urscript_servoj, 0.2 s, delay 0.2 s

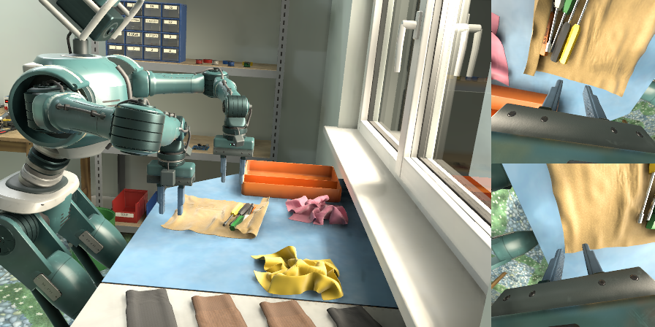R joints 94 40 -105 135 83 -78 5, 296 -116 787, 1 1 -100, 100 0 1, 35. L joints 92 29 -96 104 90 -85 -15, 429 78 818, 0 0 -100, -100 0 0, 40. Torso joints 269. Base. Camera 541 -1229 1242, -6 96 -28, 100 7 6
servoj([1.6355, 0.6972, -1.8347, 2.3484, 1.4408, -1.3676, 0.0898]) # right
rq_move(173) # right
servoj([1.6058, 0.5018, -1.6709, 1.8093, 1.5773, -1.4856, -0.2647]) # left
rq_move(163) # left
set_torso([0.269])
set_base([0.000, 0.000, 0.0000])

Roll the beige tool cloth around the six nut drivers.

servoj([1.6360, 0.6980, -1.8342, 2.3488, 1.4420, -1.3679, 0.0892]) # right
servoj([1.5846, 0.3810, -1.6435, 1.4663, 1.5855, -1.5019, -0.4861]) # left
rq_move(150) # left
